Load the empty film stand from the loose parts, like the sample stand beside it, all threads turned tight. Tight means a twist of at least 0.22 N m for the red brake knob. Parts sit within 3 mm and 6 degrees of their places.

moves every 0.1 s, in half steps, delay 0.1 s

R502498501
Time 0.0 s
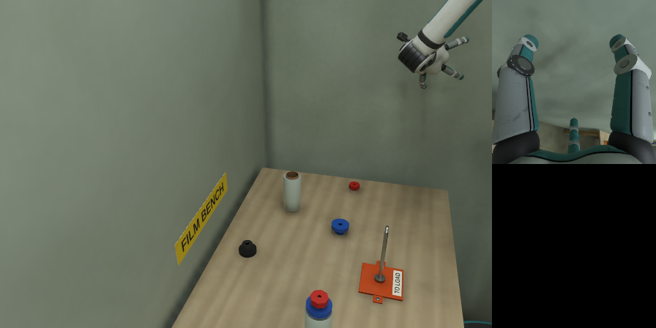C531 R641605572556529577582490444158t500410647i585472647m553573647r447573647l415472647e654507483

B504501500
B514502500
R499500498 B526504500
B536506500
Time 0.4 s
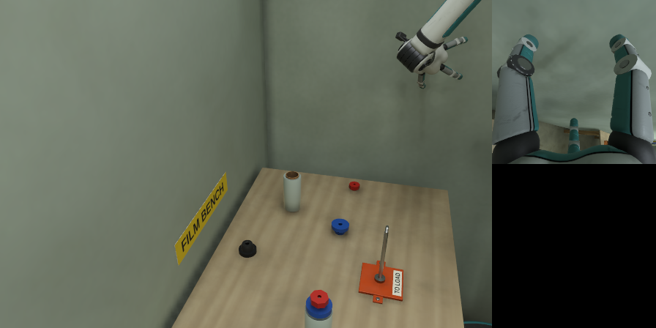C531 R637605571556529577582490444158t500410647i585472647m553573647r447573647l415472647e649507482

B541507500
B540507500
B533506500
B521504500
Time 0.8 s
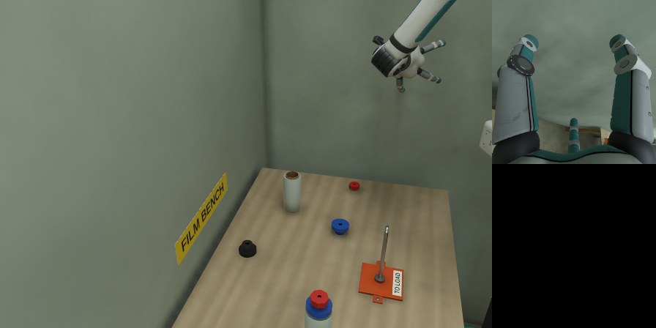C531 R618605566557529577582489444158t500410647i585472647m553573647r447573647l415472647e633507478

B508501500
hold
hold
hold
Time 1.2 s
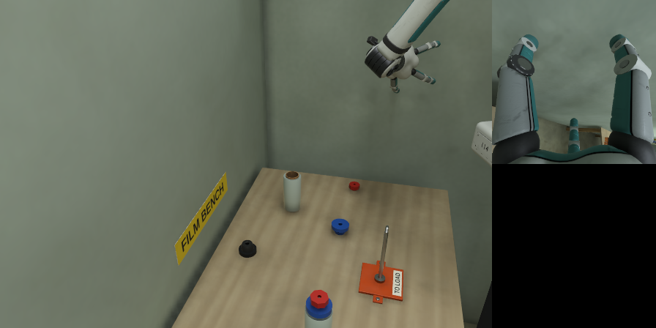C531 R619605566556529577582490444158t500410647i585472647m553573647r447573647l415472647e631507477

hold
hold
hold
hold
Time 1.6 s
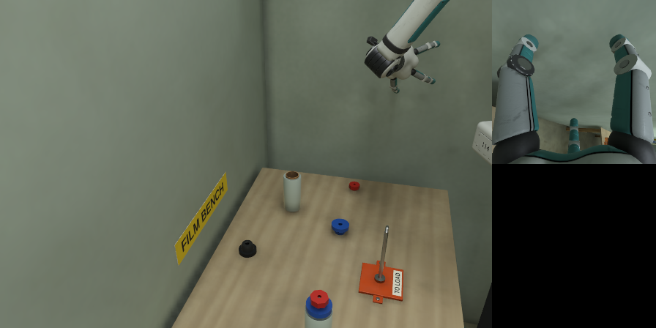C531 R617605566556529577582490444158t500410647i585472647m553573647r447573647l415472647e631507477

R500500500
R492506500501502504500t500504500i496501500m498497500r502497500l504501500
R479516500499504510500t500507500i493502500m496494500r504494500l507502500
R461528499499508518500t500510500i491503500m494492500r506492500l509503500
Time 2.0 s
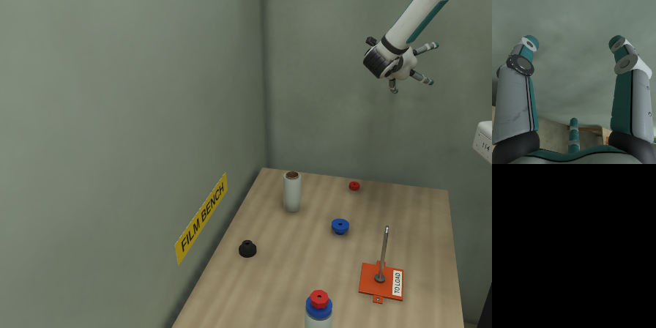C531 R615607566557531576582493443156t500414647i581473647m551570647r449570647l419473647e629508478

R447540497499512525500t500510500i491503500m494492500r506492500l509503500
R433548493498514529500t500509500i490503500m494492500r506492500l510503500
R426554491497516532500t500506500i490504500m494491500r506491500l510504500
R422556488497518532500t500505500i490504500m494491500r506491500l510504500
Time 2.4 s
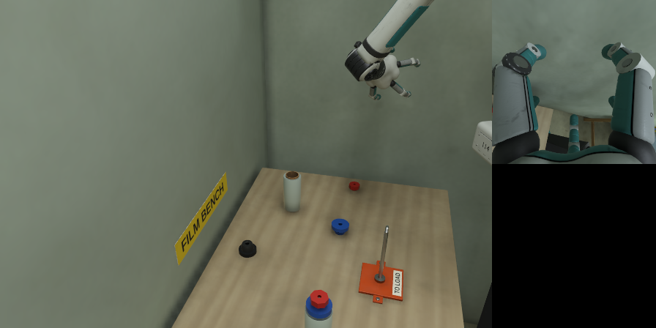C531 R601617565557543570575508434131t500426647i569477647m543559647r457559647l431477647e620513482

R422556483497518532500t500505500i490503500m494491500r506491500l510503500
R419556478497516532500t500506500i490503500m494491500r506491500l510503500
R420556475497516532500t500507500i489503500m493491500r507491500l511503500
R420556473497518530500t500508500i489503500m493491500r507491500l511503500
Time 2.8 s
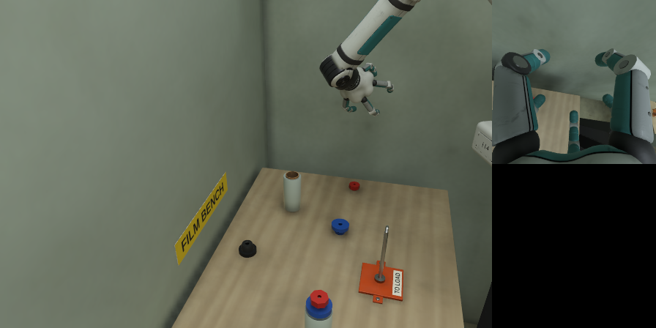C531 R584630560553558562562522425109t500433647i557481647m536548647r464548647l443481647e610520485

R421556471495518530500t500509500i489504500m493491500r507491500l511504500
R422554467495518530500t500509500i489504500m493491500r507491500l511504500
R423552465495518530500t500509500i495502500m497496500r503496500l505502500
R424552461494518527500t500509500i495502500m497496500r503496500l505502500
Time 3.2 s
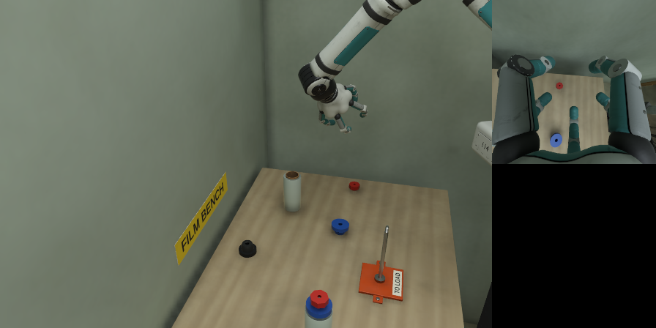C531 R566643553548570553545532417085t500444647i546485647m528539647r472539647l454485647e601528485

R422552459494520527500t500510500
R423550457495520526500t500505500
R424548453495520526500
R427548451493518525500t500505499i493502498m496494498r504494498l507502498
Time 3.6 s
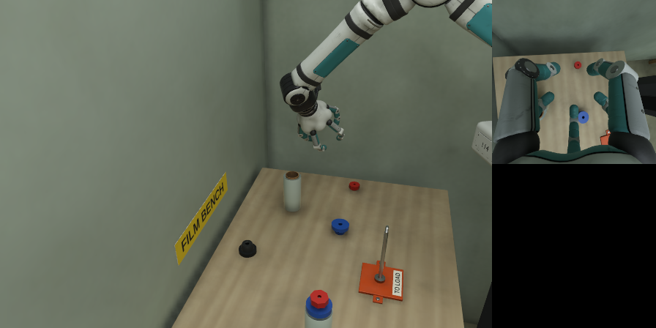C531 R549654544541580543526535410077t500452647i543486647m527537647r473537647l457486647e593537485

R427548450493518525500t500503500i500500499m500499500r500500499l500500499
R428546448493520525500t500502500
R428546446491520524500i503499501l497499501
R429544444489520524500
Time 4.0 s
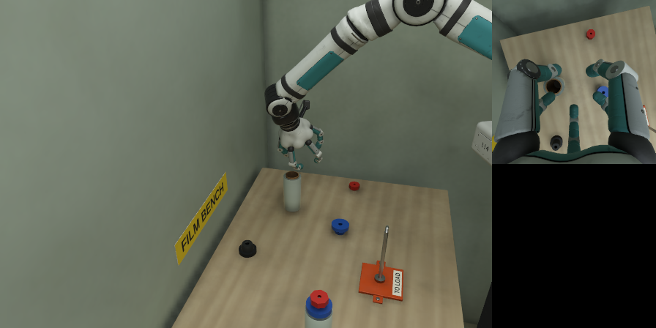C531 R532665532532589533506533406073t500455647i542487646m526535647r474536646l458487646e586545483

R429544442491522522500m500501500
R431544438491522522500
R433544437489522522500
R435542437488520521500
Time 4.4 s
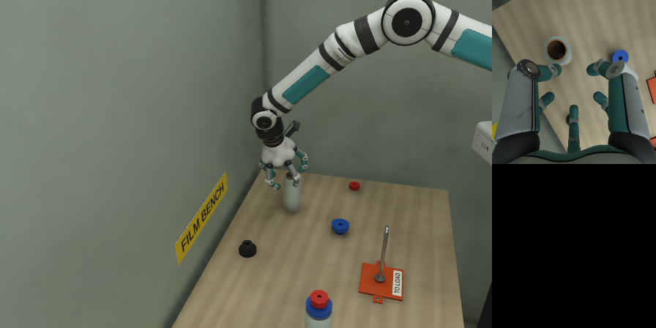C531 R516675519522595523486526405074t500455647i543486647m526536647r473537646l457486647e580554480

R437542436488522519500
R438544434488522519500
R439544432488522519500
R441546431486522519500
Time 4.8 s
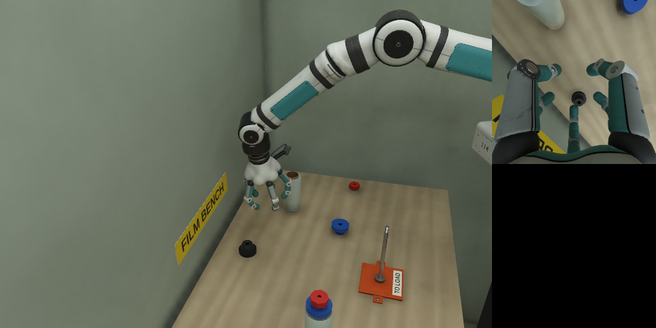C531 R502685505511599512467515407074t500455647i543486647m526536647r473537646l457486647e576564476

R445548432487522517500
R455548439487518515500
R465546448488514513500
R478538467491510508500
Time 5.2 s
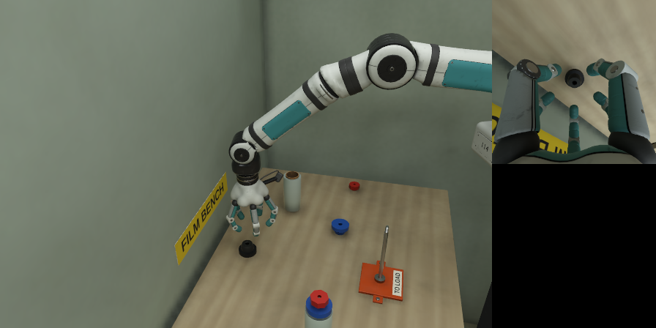C531 R491696491502600502453502412074t500455647i543486647m526536647r473537646l457486647e573575473

R489528482496506505500
R497514495
hold
hold
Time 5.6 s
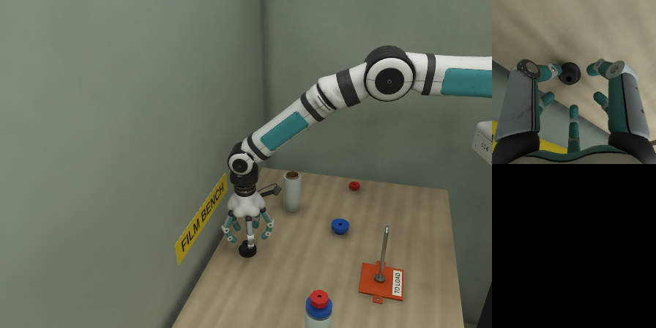C531 R489700489500600500451500413074t500455647i543486647m526536647r473537646l457486647e572579472

hold
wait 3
R504496499
hold
hold
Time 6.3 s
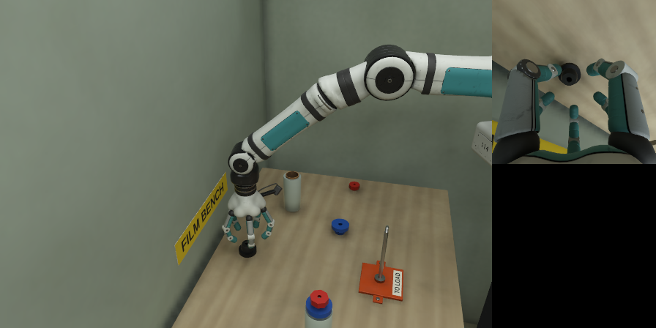C531 R490700489500600500451500413074t500455647i543486647m526536647r473537646l457486647e572578472

hold
R499508504
R495522509500502500500t500502500i498500500m499498500r500499501l502500500
R493540510t500504500i496501500m498497500r502497501l504501500
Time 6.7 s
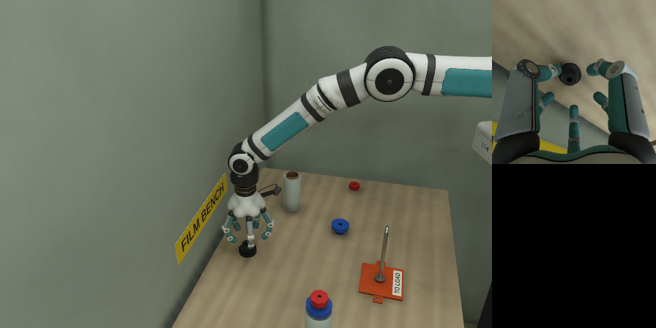C531 R489702489500600500451500413074t500455647i543486647m526536647r473537646l457486647e572582472

R493550510t500501500i499500500m499499500r501499501l501500500
R496552505t500506498i492503498m495493498r505494498l508503498
R501544502t500501500i499501500m499499500r502498500l502501500
R502532499r501499500
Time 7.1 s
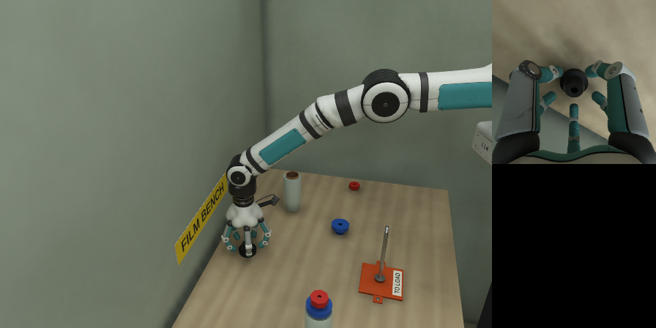C531 R488713491500600500450500413063t500460646i537488646m523531646r477532646l463488646e572595473

R502520501
R502508501i501499500
hold
hold
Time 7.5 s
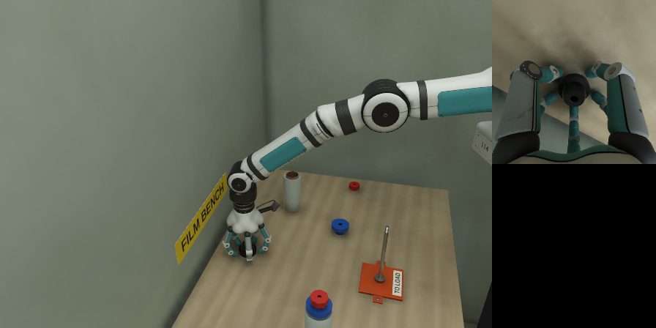C531 R488715491500600500450500413066t500459647i539487647m524533647r476533647l462488647e572598473

Rt500502500i498501500m499498500r501499500l502500500
Rt500506500i495502500m497495500r503496500l505502500
Rt500509500i492503500m495493500r505493500l509503500
Rt500510500i490503500m493491500r506491500l510503500
Rt500505500i494502500m497495500r503496500l505502500
Rt500500499i500500499m500499500r503496500l501500500
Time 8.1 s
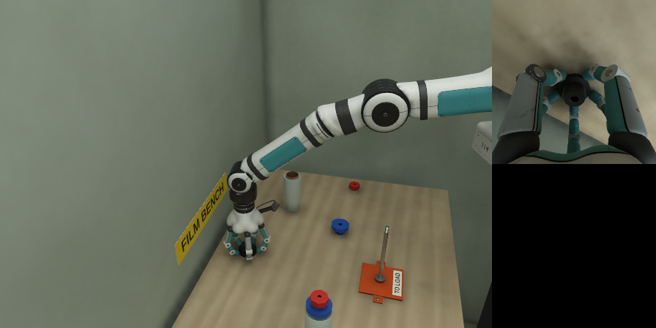C531 R488715491500600500450500413050t500467647i532490647m520527647r481526647l469490647e572598473

Rt500507497i491503496m494492496r505493496l510503496
Rt500514494i482506492m488484491r511485492l519506491
Rt500520492i475508488m484478487r514480488l526508487
hold
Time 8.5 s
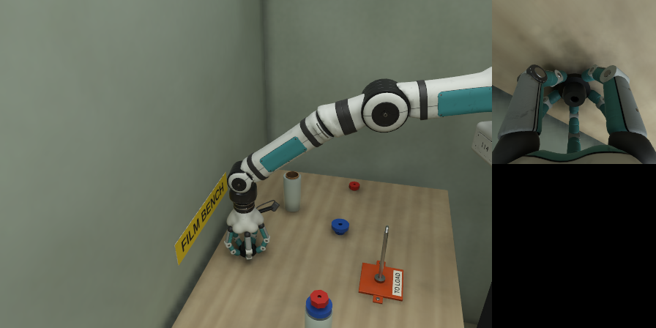C531 R488716491500600500450500413047t500469646i531490646m518526646r482525646l470491646e572598473

R502498499t500518492
Rm486479488
Rl525506488
Rt500513494i482506492m489484491r511485492l519505491
Rt500505499i494502498m496494498r504495498l507502498
Rt500499500i501500500m500500501r500501500l499500500
Rm500501500
Rm500501500r499500500
Rt500500499i500500499r499500500l500500499
Rt500497500i502499500m502502500r498502500l498499500
Rt500493500i507498500m505506500r496506500l493497500
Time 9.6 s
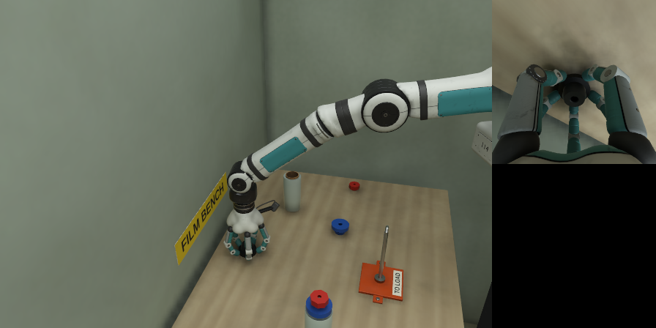C531 R488715491500600500450500413051t500466646i533489646m519528647r480527647l468490647e572598473

Rt500490500i510497501m508510500r493510500l489496500
Rt500491500m509511500r494509500l487495500
Rt500495500i505498500m508510499r495508500l489496499
Ri503499500m505506499r498503500l497499500
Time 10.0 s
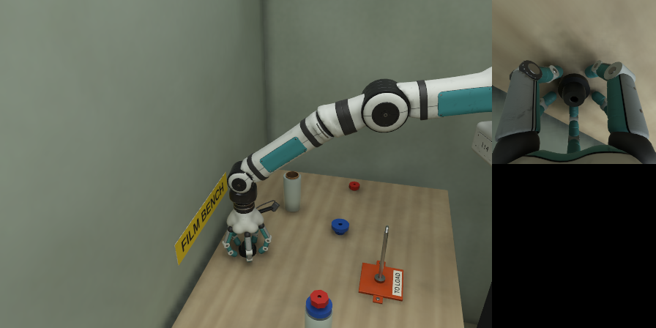C531 R488715491500600500450500413073t500456647i541487647m527537647r474535647l457486647e572598473

R502496501i503499500m499499500l501500500
R502488501m497496501l503501501
R502476501i501500500r500499500l502501500
R502460501m498498500
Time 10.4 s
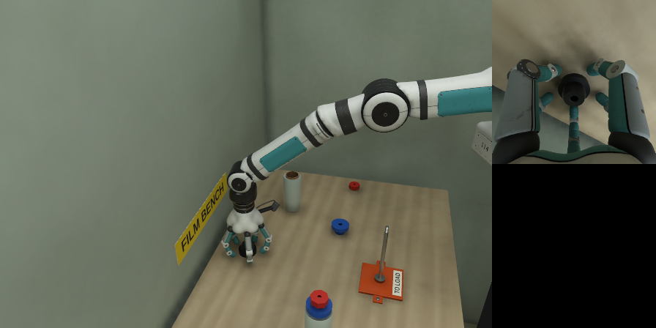C531 R488714491500600500450500413076t500455647i543486647m528538647r473537647l456486647e572596473

R504454499i499500500r501499500l501500500
R502458499
R502472501
R502484501
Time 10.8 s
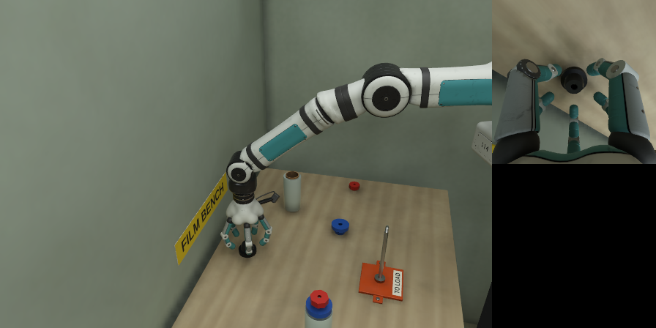C531 R488706491500600500450500413074t500455647i543486647m526536646r474536647l457486647e572587473

hold
hold
hold
R502512501
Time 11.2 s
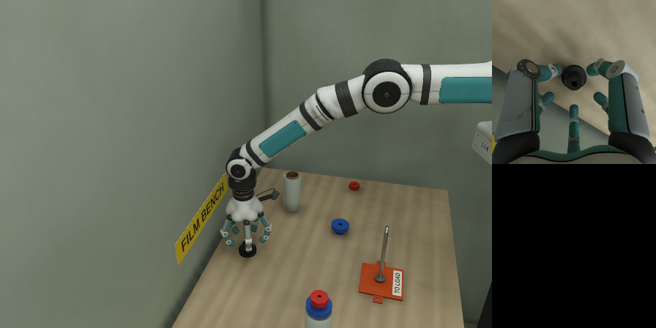C531 R488705491500600500450500413074t500455647i543486647m526536646r474536647l457486647e572587473

R502526501t500502500i498501500m499499500r501499500l502501500
R502538499t500501500i499500500m500499500l501501500
R502540499t500506498i493503498m496494498r505494498l508503498
R502534499t500501500i499500500m500499500r501499500l501500500
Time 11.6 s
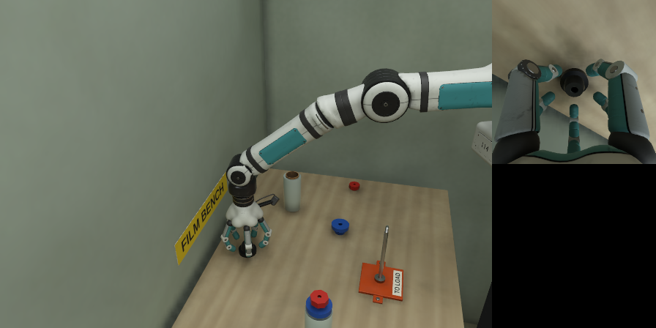C531 R488712491500600500450500413070t500457646i541487646m525535646r475534646l459487646e572595473

R502522501t500501500i499500500m499499500r501499500l501500500
R502510501t500506499i491503498m494493498r505492498l509503498
Rt500501500i500500501m500500501r500500501l500500501
Rt500503500i496501500m498497500r502497500l504501500
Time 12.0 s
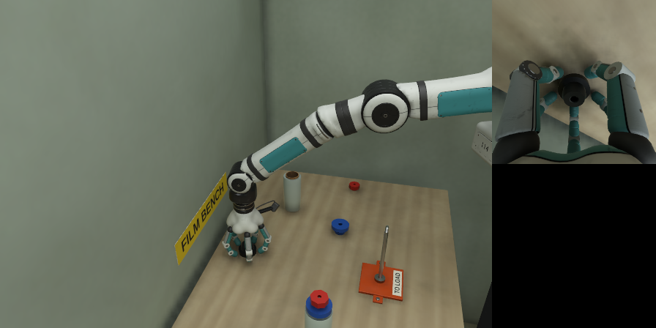C531 R488716491500600500450500413059t500462646i535489645m522530645r479529645l465489645e572599473

Rt500499501i501500501m501501501r499501501l499500501
Rt500503501i497501501m498497501r502498501l503501501
Rt500507501i494502501m496495501r504495501l506502501
Rt500510500i491503500m494492500r506492500l509503500
Rt500506500i495502500m497496500r503495500l506502500
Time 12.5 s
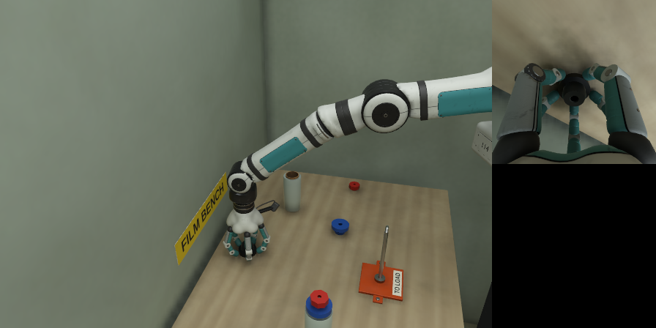C531 R487715491500600500450500413050t500467647i532490647m520527647r481527647l468490647e572598473

Rt500502499i498501499m499498499r501498499l502501499
Rt500508496i489503495m494491495r506491495l511503495
Rt500515494i480506491m488483491r512484491l520506491
Rt500519491i475508487m485479487r515479487l525508487
Rt500518492i476508488m485479488r514480488
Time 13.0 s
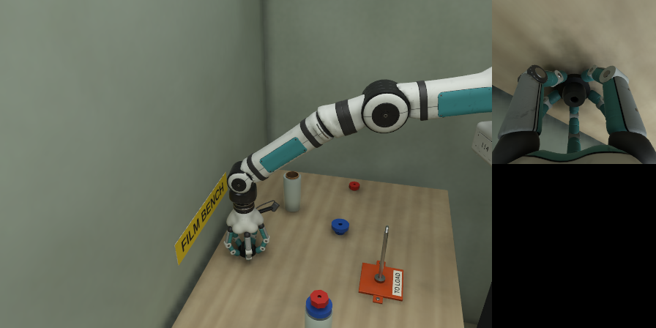C531 R488716491500600500450500413047t500469646i530490646m518526646r482525646l470491646e572599473

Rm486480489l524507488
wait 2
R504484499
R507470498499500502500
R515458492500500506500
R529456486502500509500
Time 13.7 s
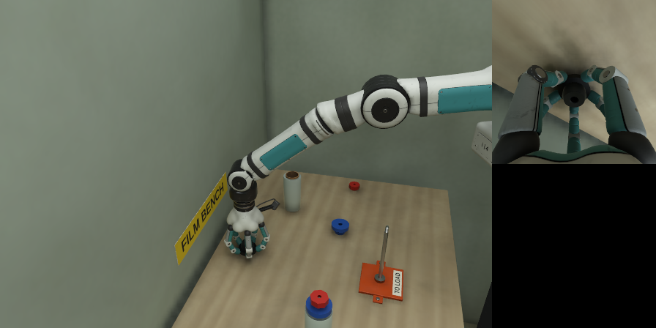C531 R488712490499600500450500413047t500469646i530490646m518526646r482525646l470491646e572589473

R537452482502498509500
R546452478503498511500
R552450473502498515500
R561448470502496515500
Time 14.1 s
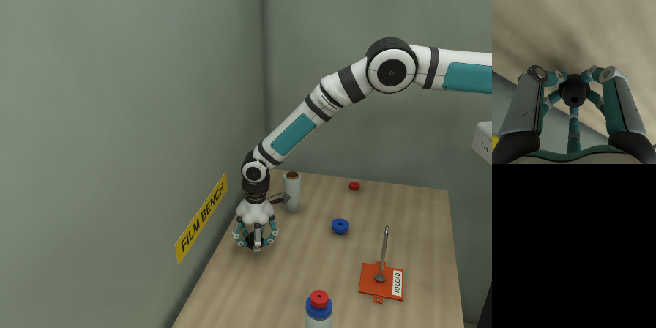C531 R496702486490600502451497413047t500469646i530490646m518526646r482525646l470491646e574565471

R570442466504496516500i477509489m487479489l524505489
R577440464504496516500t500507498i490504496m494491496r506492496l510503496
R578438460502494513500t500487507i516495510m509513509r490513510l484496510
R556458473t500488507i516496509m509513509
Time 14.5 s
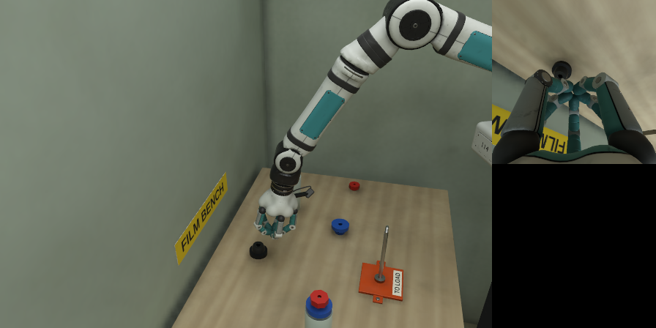C531 R510690479478597504455493411009t500485640i510496637m507509638r494509637l491496638e583543466

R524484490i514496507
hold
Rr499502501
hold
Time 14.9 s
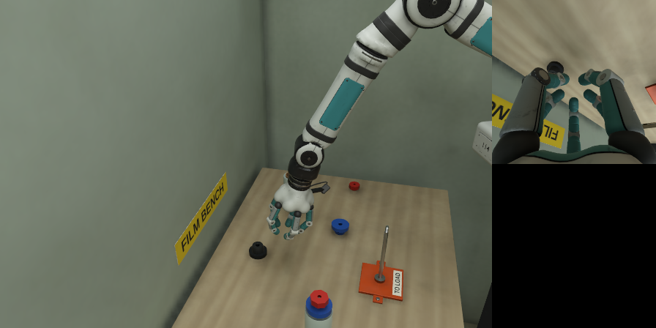C531 R515687476476597504456493410037t500474646i525492646m515521646r484521646l475492647e585540466

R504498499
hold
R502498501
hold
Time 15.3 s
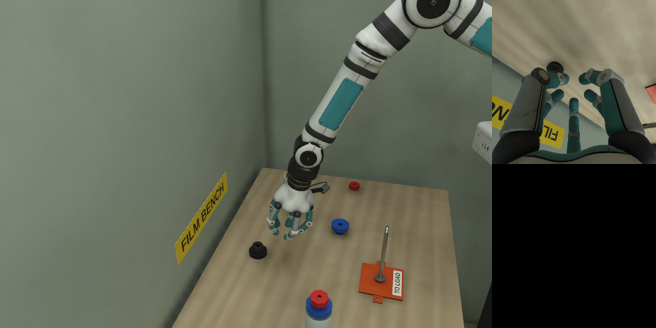C531 R515686476477597504456493410038t500473646i525492646m515521646r484522647l475492647e585540466

R496500505t500496500i504499500m502503500r498503500l496499500
R486502511499502498500t500493500i507498500m504506500r496506500l493498500
R472512519498504493500t500490500i510497500m506508500r494508500l490497500
R456522529498504487500t500489500i511496500m507509500r493509500l489496500
